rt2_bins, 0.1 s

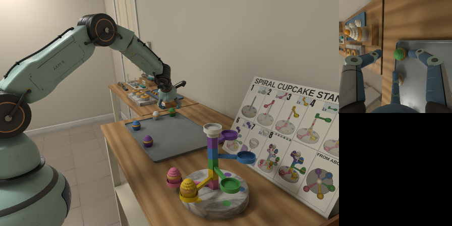R 658 348 965, 38 56 -74, -43 -60 -67, 66, tips 0 -41 147, 35 20 147, -36 20 147. Base. Camera 140 -759 1344, 39 86 -33, 90 -44 -8

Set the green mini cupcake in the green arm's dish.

0 130 132 120 128 128 128 149 128 132 128 123 125 128 132 126 128 128 128 128
